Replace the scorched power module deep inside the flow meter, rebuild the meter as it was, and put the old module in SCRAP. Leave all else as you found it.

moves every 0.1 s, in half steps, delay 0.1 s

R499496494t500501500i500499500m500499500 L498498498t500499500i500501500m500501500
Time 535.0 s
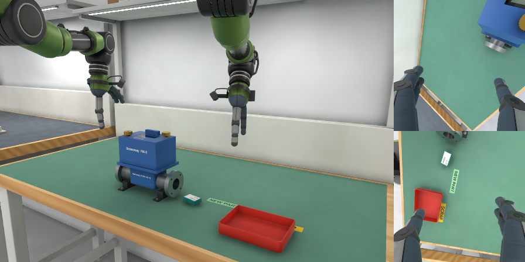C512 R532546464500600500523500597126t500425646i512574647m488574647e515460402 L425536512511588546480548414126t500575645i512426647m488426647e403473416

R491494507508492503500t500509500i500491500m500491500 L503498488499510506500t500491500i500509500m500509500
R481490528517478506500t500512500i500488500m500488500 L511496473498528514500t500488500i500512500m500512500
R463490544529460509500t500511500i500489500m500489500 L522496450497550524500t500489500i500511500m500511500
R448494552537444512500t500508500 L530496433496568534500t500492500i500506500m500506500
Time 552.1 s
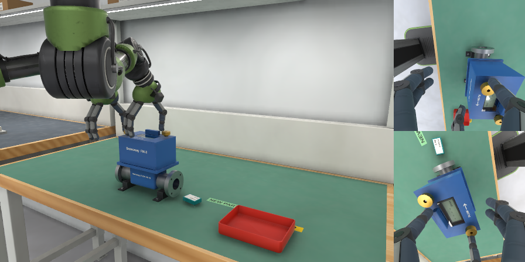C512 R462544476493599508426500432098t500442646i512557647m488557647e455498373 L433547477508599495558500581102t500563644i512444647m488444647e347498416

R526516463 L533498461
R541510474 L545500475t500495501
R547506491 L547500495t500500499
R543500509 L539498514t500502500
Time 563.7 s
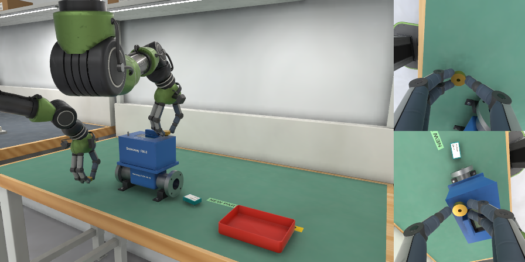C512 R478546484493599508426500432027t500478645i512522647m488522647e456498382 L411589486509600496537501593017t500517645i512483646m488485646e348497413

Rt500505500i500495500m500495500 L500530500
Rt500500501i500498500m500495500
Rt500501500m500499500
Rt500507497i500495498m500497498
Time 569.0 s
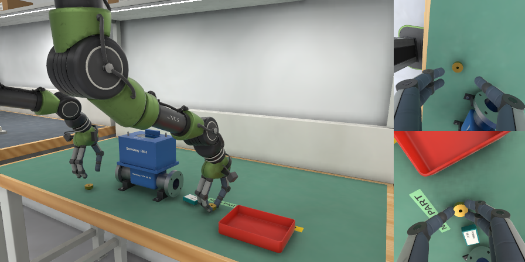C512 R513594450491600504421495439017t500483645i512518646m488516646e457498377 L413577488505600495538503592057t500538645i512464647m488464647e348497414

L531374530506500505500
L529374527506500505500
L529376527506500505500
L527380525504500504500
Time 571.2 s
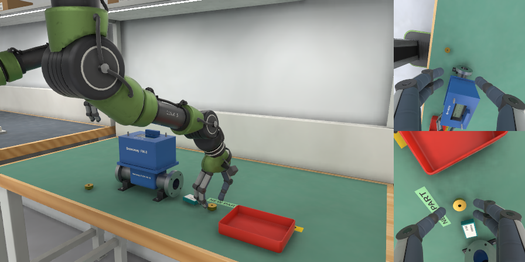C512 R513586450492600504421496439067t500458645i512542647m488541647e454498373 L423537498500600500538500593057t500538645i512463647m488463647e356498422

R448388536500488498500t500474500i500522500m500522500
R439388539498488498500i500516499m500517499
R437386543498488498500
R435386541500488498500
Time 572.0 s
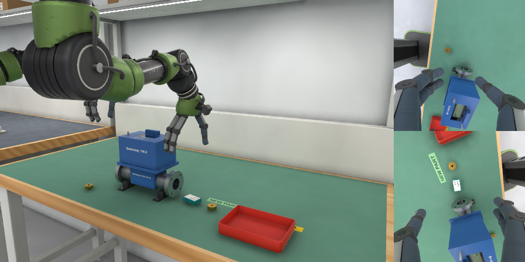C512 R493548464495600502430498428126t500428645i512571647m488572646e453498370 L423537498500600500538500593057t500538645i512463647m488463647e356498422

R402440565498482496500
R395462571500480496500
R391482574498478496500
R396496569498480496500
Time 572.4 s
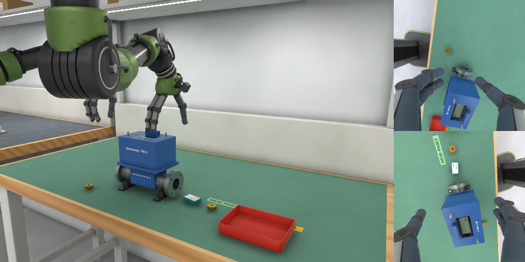C512 R478538474498600501437500422126t500428645i512571647m488572647e455498376 L423537498500600500538500593057t500538645i512463647m488463647e356498422

R418512553498484498500
R446526534500490500500
R474524515
hold
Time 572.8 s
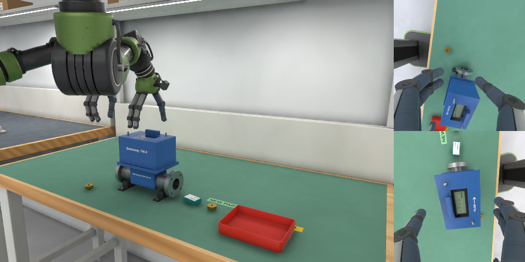C512 R463540485500600500446500416126t500428645i512571647m488572647e455497385 L422537498500600500538500593057t500538645i512463647m488463647e356498422

hold
hold
hold
R498520498500498500500t500504500i500496500m500496500
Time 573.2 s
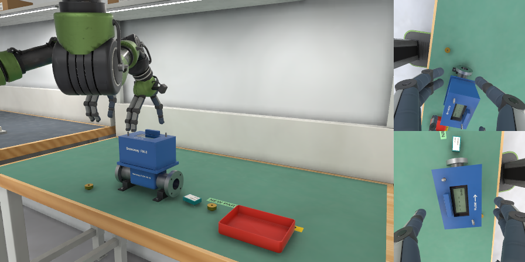C512 R462541485500600500446500416126t500428645i512571647m488572647e454497385 L423537498500600500538500593057t500538645i512463647m488463647e356498422

R498540498t500505500i500495500m500495500
R498552496t500505500i500495500m500495500
R500550498t500505500i500496500m500495500
R500540498t500505500i500496500m500495500
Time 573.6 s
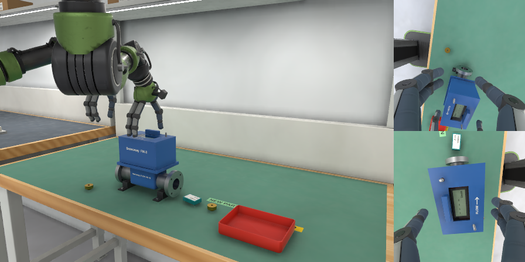C512 R462548485500600500447500415116t500433646i512566647m488566647e454497384 L422537498500600500538500593057t500538645i512463647m488463647e356498422

R500530498t500505500i500496500m500496500
R500518498t500504500i500496500m500496500
Rt500504500i500496500m500496500
Rt500504500i500496500m500496500
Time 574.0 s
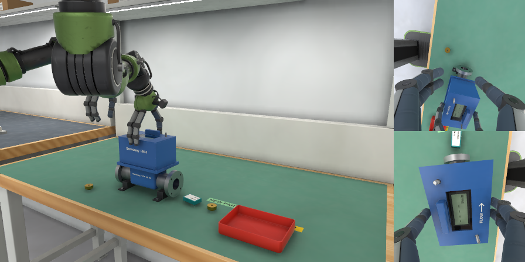C512 R462553486500600500447500415106t500438646i512561647m488561647e454497384 L423537498500600500538500593057t500538645i512463647m488463647e356498422

Rt500504500i500496500m500501500
Rt500504500i500501500m500501500
Rt500502500i500498500m500498500
Rt500508501i500493501m500492501
Rt500514501i500486501m500487501
Rt500516501i500486501m500486501
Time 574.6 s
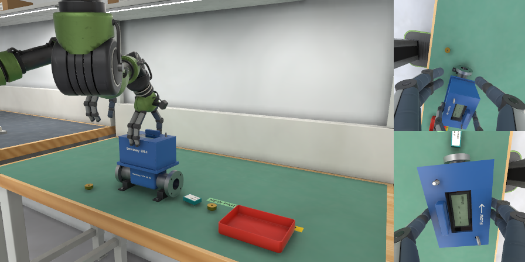C512 R462553485500600500447500415097t500444646i512557647m488558647e454497384 L423537498500600500538500593057t500538645i512463647m488463647e356498422

R498498496t500517500i500486501m500486501
Ri500486501
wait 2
R498476498
R498452498
R500432498
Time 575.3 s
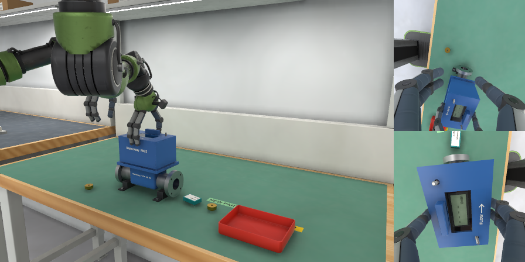C512 R462550485500600500447500415097t500444645i512558647m488558647e454498384 L423537498500600500538500593057t500538645i512463647m488463647e356498422

R500426498
R500424498
R498424500
R498424500
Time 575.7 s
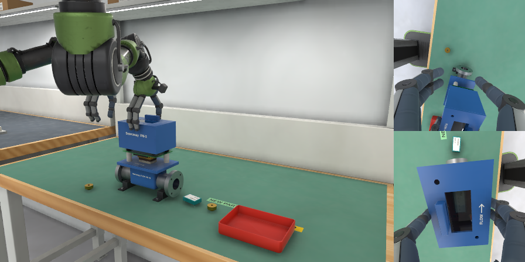C512 R462538485500600500447500415097t500444645i512558647m488558647e454497385 L423537498500600500538500593057t500538645i512463647m488463647e356498422

R500426500
R510424501
R524428505500502500500
R559446515500506498500
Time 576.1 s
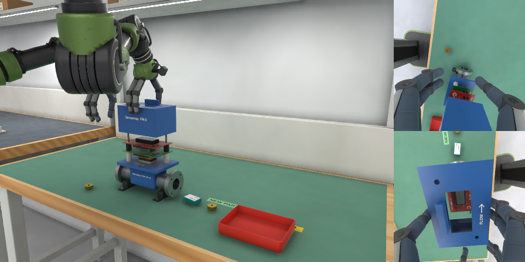C512 R463527486500600500447500415097t500444645i512558647m488558647e454497387 L423537498500600500538500593057t500538645i512463647m488463647e356498422

R592468524500508500500 L502498496
R617488531500510500500 L517498492500502500500
R627496536500510500500 L534500488500504502500
R627510536500510500500 L552500482500508502500
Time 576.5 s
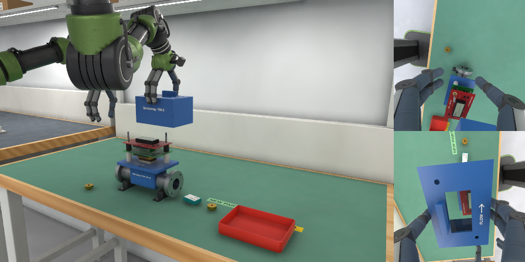C512 R479521490499600500443500418097t500444645i512558647m488558647e457496394 L424537498500600500538500592057t500538645i512463647m488463647e356498422

R623526534500510498500 L563500477500508500500
R611552529500510498500 L574500472500510500500
R596576525502510498500 L580498471500510498500
R576598519 L584498469500512500500
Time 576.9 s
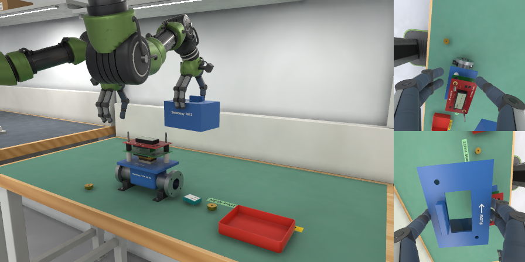C512 R502530497499600500437499422097t500444645i512558647m488558647e464493403 L437537493499600500544500590057t500538645i512463647m488463647e362498426

R561612515502506498500 L584498469500512498500
R549620514 L584500471500510500500
R545624513500504498500 L580502473500510498500
R541622513502504500500 L571506476500510500500
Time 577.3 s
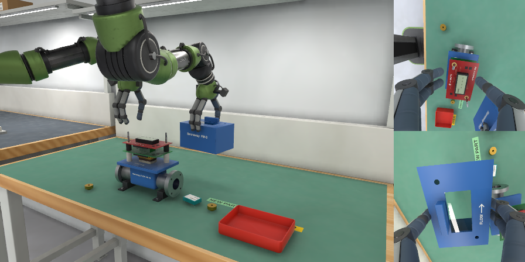C512 R513550500499600500435499424097t500444645i512558647m488558647e468491407 L452538489499600500550500587057t500538645i512463647m488463647e370496430

R541616511502504500500 L559512478500508498500
R533598508 L542520485
R523574507500502498500 L523526489500504498500
R510542503 L511518493
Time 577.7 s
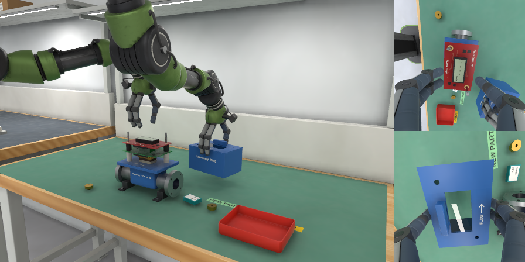C512 R519568502499600500434499425097t500444645i512558647m488558647e472488412 L461540486499600500553500585057t500538645i512463647m488463647e375495431

L500510496
hold
hold
hold
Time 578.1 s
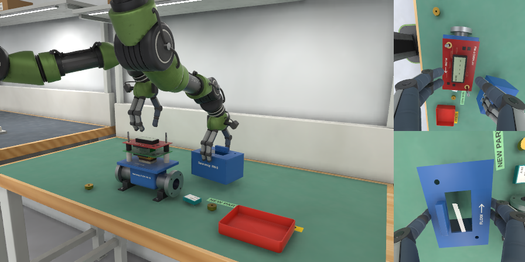C512 R520571502500600500433500425097t500444645i512558647m488558647e474487415 L462542485500600500554500584057t500538645i512463647m488463647e375495431

hold
hold
L498498500
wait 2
L496498500
hold
R498496500
hold
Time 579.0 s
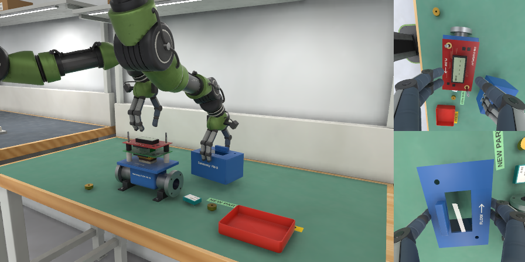C512 R520571502500600500433500425097t500444645i512558647m488558647e474487415 L462542486500600500554500584057t500538645i512463647m488463647e375495431

R498506500 L498508498t500495501i500505500m500505500
R496524500502502500500 L496528498500498500500
R496536498 L496544498t500495500i500505500m500505500
R496534498 L496548498t500495500i500505500m500505500
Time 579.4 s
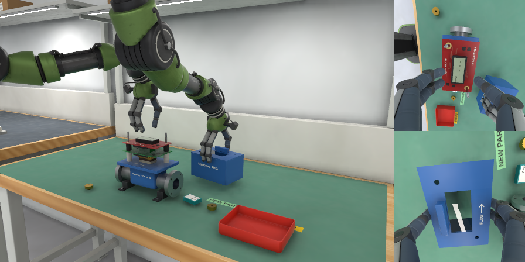C512 R520573503500600500433500426097t500444645i512558647m488558647e474486416 L462544486500600500553500585051t500535646i512466647m488466647e375495431

R498522498500500500500 L498542500t500494500i500505500m500505500
L498532500i500506500m500505500
L498522500t500495500i500506500m500505500
R496498498 L496510498t500494500i500506500m500505500
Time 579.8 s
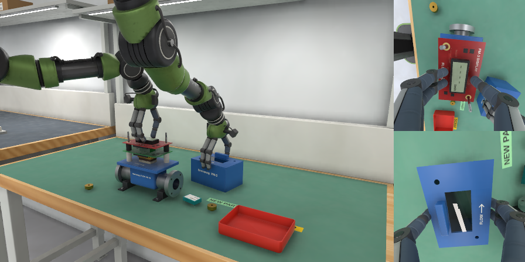C512 R520578503499600500433500426097t500444645i512558647m488558647e475484419 L462552486500600500553500585040t500529646i512472647m488472647e375495431

Lt500494500i500506500m500505500
Lt500494500i500506500m500505500
Lt500499500i500501500m500501500
Lt500493497i500505498m500504498
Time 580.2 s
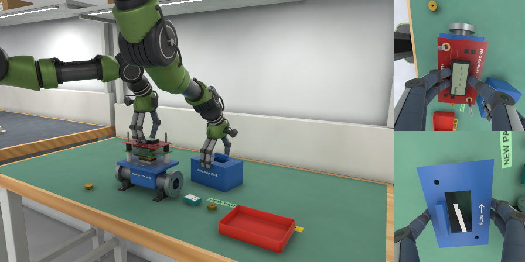C512 R520578503499600500433500426097t500444645i512558647m488558647e475484419 L461553486500600500553500585031t500524646i512476647m488476647e375495431

Lt500487495i500510497m500509497
Lt500483494i500513496m500512496
R498498498t500509501i500493501m500493501 L498488498t500485495
Rt500501500i500500501m500500501 L498466498
Rt500499500i500502500m500502500 L498444500
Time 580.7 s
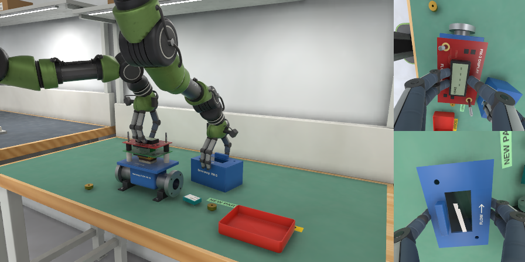C512 R520579503499600500433500426098t500443645i512558647m488558647e475484419 L461553486500600500553500585029t500522645i512477647m488476646e375495431

Rt500497500i500503500m500503500 L498430500
R498494498t500496500i500503500m500503500 L492426503
R498486498t500490500i500507500m500507500 L479426510500496500500
R498468498t500490500m500507500 L453440527500492500500
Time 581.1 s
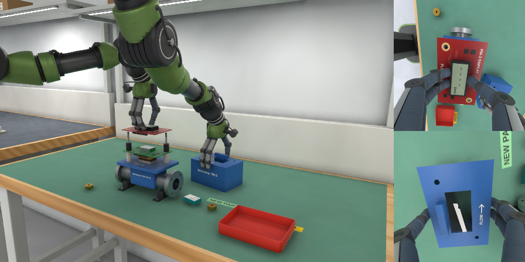C512 R520578503499600500433500426105t500440645i512562647m488562647e475484419 L461541486500600500553500585029t500522645i512477647m488477646e375495431

R498448498t500493500i500505500 L422462546500486500500
R498446500t500498500 L397484561500480502500
R496464500 L383496569500478502500
L381504571500478500500
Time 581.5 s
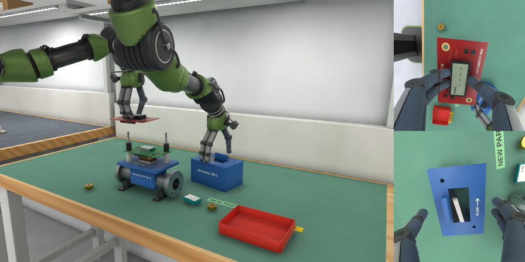C512 R520571502499600501433500426120t500431645i512568647m488568647e474487415 L448535494500600500545500589029t500522645i512477647m488477646e370496431

L385514572500478500500
L392536566502480500500
L403560559502482502500
L418588547502484502500
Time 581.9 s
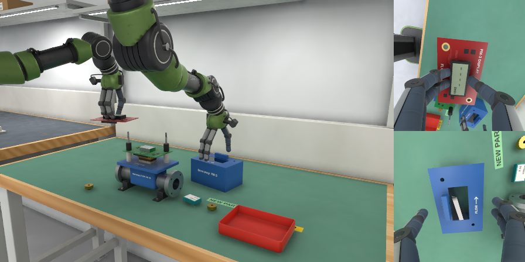C512 R520570503499600500433500426120t500431645i512568647m488568647e473487415 L428539507500600500533500594029t500522645i512477647m488477646e363497429

R500496498 L435606537502488502500
L450620529502490500500
L457626523502492500500
L461628522500492500500
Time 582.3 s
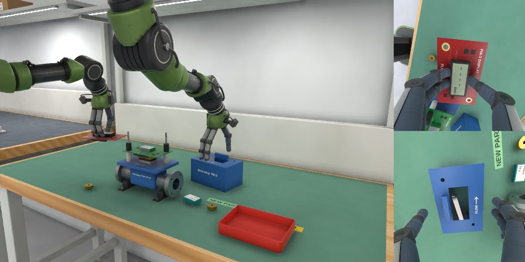C512 R520570503499600500433500426120t500431645i512568647m488568647e473487415 L416560515499600500525500597029t500522645i512477647m488477646e360498428

L464626520500494500500
L468612518502494500500
L472590515502496500500
R498498498 L481558508
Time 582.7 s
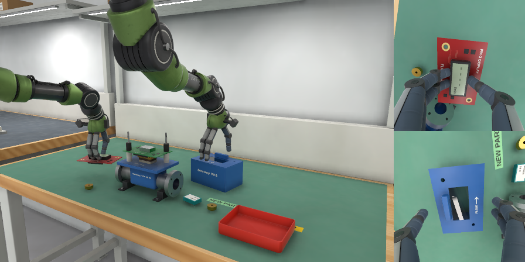C512 R520570503499600500433500426120t500431645i512568647m488568647e473487415 L411579518499600500522501598029t500522645i512477647m488477646e361497431

L490530503
hold
hold
hold
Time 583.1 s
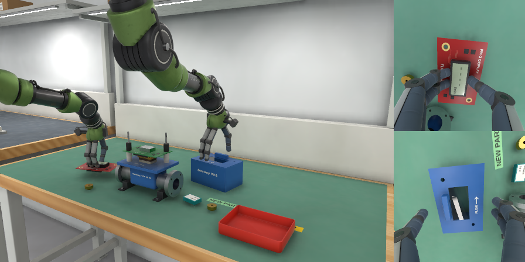C512 R520570503499600500433500426120t500431645i512568647m488568647e473487414 L409585519499600500521500598029t500522645i512477647m488477646e363497434

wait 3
L500498498
hold
hold
R498474498t500509500i500492500m500492500 L500518498500498500500
R494448495t500513500i500489500m500489500 L500536498498498500500
R483416492500498500500t500512500i500489500m500489500 L498542498
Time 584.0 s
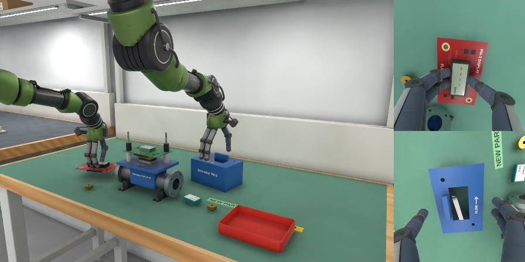C512 R520569503499600500433500426116t500433645i512566647m488566647e473487414 L409586519499600500521500598029t500522645i512477647m488477646e363497434

R468400484500496500500t500512500i500489500m500489500 L498534498
R452390478500494500500t500512500i500489500m500489500 L498518498
R439392471500494500500t500512500i500489500m500489500
R422406463498490500500t500512500i500489500m500489500
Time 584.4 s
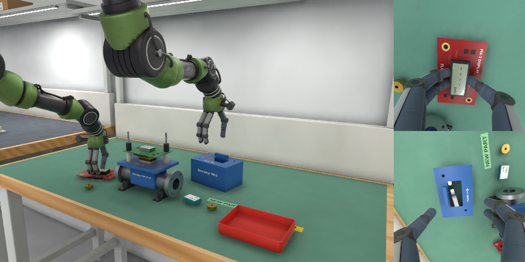C512 R515553501500600501434500425085t500449645i512552647m488552647e469491408 L409592519499600499520501598029t500522645i512477647m488476646e365496437

R406424457498488500500t500512500i500489500m500489500
R395450452498488500500t500512500i500488500m500488500
R387470449500488500500t500505500i500488500m500488500
R385488449500486502500t500505500i500495500m500495500
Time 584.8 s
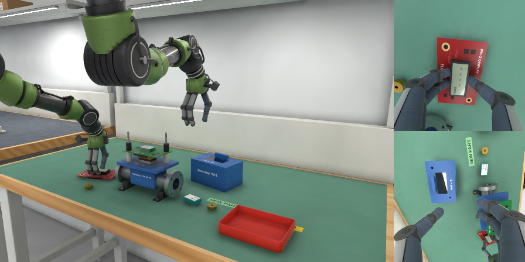C512 R498538493500600501440501420054t500465646i512537647m488537647e461495395 L409592519499600499520501598029t500522645i512477647m488477646e365496437

R389498451500486502500t500504500i500495500m500495500
R412510460498490502500i500498499m500498499
R441520473498494500500t500508498i500493498m500493498
R469518486500496500500t500503499i500497499m500497499
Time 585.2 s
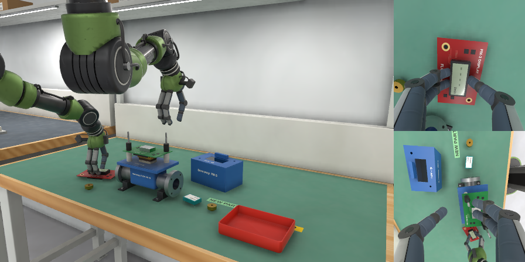C512 R481538486500600501445501416045t500469646i512531647m488531647e457497387 L409592519499600499520501598029t500522645i512477647m488477646e365496437

Rt500499500i500499500m500499500
Ri500501501m500501501 Lt500487496i500514496
hold
hold
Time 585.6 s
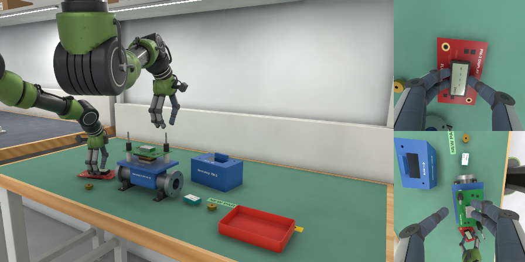C512 R478540484500600501447501415042t500470645i512529646m488529646e456497384 L409592519499600499520501598029t500522645i512477647m488477646e365496437

hold
hold
R500500498
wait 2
R500524498t500504500i500495500m500495500 Lt500493498i500507498m500506498
R500550498 Lt500501500i500501500m500501500
R500566496t500504500i500495500m500495500 L498500500t500502500i500498500m500498500
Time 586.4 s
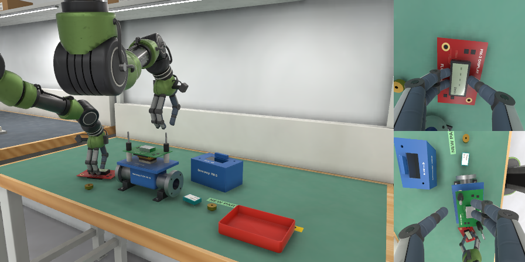C512 R478542484500600501447500415038t500472645i512527647m488527647e456497384 L409592519499600499520501598029t500523645i512477647m488476646e365496437

R498566498t500504500i500495500m500495500 L498498500t500503500i500497500m500497500
R498558498t500504500i500495500m500495500 L498492500t500503500i500496500m500496500
R498552498500500500500t500504500i500495500m500495500 L500482498t500507500i500494500m500494500
R500542498t500504500i500495500m500495500 L500460496m500496500
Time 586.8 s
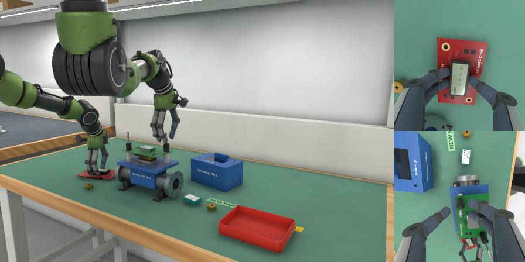C512 R478553484500600500447500415029t500476645i512522647m488522647e456498383 L409592519499600499520501598035t500526645i512474647m488473646e365496437

R498532498t500504500i500495500m500495500 L503438492500502500500i500497500
R498518498t500504500i500495500m500495500 L510412479500504500500
Rt500504500i500495500m500495500 L522394466500508500500
Rt500504500i500495500m500495500 L529384453500512500500
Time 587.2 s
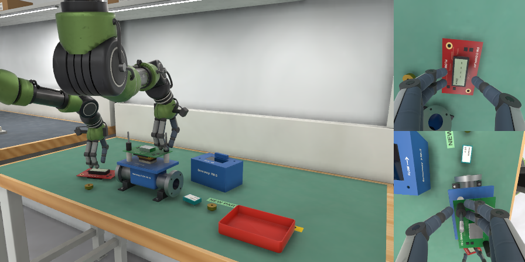C512 R478559484500600500447500415019t500481645i512516647m488516647e456497384 L410583518499600499521501598045t500531645i512469647m488470647e362497433

Rt500504500i500495500m500495500 L534382447500514500500
R500498498t500504500i500495500m500495500 L534380446500514500500
Rt500499500i500499500m500499500 L534380446500514500500
Rt500503499i500497499m500497499 L534382446500512498500
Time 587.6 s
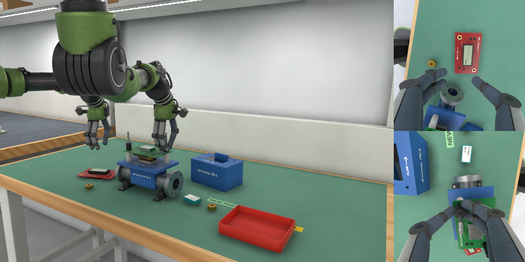C512 R478559484500600500447500415010t500484646i512512647m488512647e456497384 L416559508499600500530500596045t500532645i512469647m488470647e357498424

Rt500506497i500495497m500495497 L532388447500512500500
Rt500508497i500494497m500493497 L529406455500510500500
L522428466498508500500
Ri500495498m500493497 L512458479
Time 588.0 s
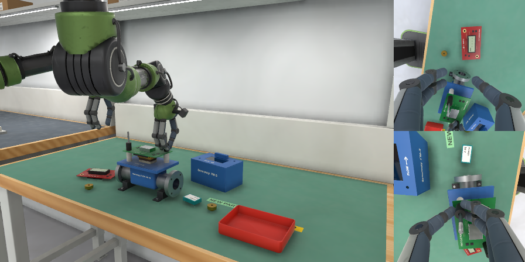C512 R478559484500600500447500415008t500486645i512510646m488511646e456497384 L421542501499600501536499593045t500532645i512469647m488470647e356498422

hold
L500494496
Rt500504498i500497499m500495498
hold
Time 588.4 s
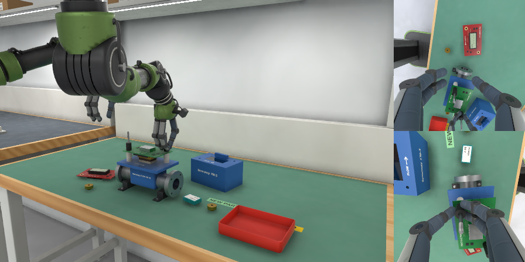C512 R478559484500600500447500415008t500486644i512510646m488511646e456497384 L423537498500600500537500593045t500532645i512469647m488470647e356498422

Rt500504499 Li500501500
Lt500497500i500503500m500503500
R500496498 Lt500499501i500501500m500501500
R500476498 Lt500497500i500503500m500503500
R500454498 Lt500500501i500499500m500499500
R500436498 Li500499500m500499500
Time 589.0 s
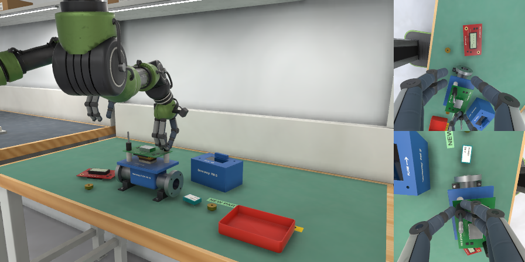C512 R478558484500600500447500415008t500486645i512510646m488511646e456498383 L423537498500600500537500593042t500530646i512471647m488471647e356498422

R500430498t500505498i500496499m500494498 Lt500501500i500499500m500499500
R500428498t500506498
R506428497500502500500
R529434491500508500500m500493498
